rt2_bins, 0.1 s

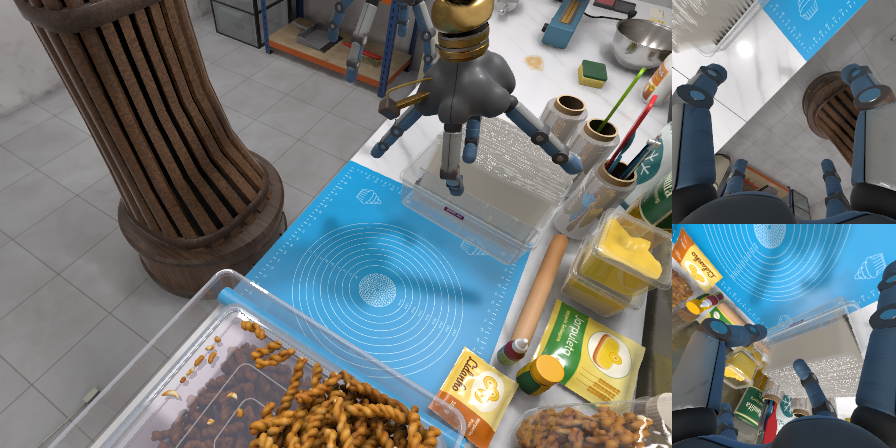R 840 -88 944, 31 3 -95, -11 99 0, 61, tips 0 -46 179, 146 0 158, 0 34 179, -146 0 158. L 576 115 965, 0 0 -100, 0 -100 0, 195, tips 0 110 179, 110 0 179, 0 -110 179, -110 0 179. Camera 886 -582 1354, -29 54 -79, 85 53 5

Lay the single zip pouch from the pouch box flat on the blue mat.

0 128 128 128 128 128 128 194 128 130 128 128 128 128 128 126 128 128 128 128 128 128 128 128 128 128 0 128 128 128 128 128 128 128 128 128 128 128 128
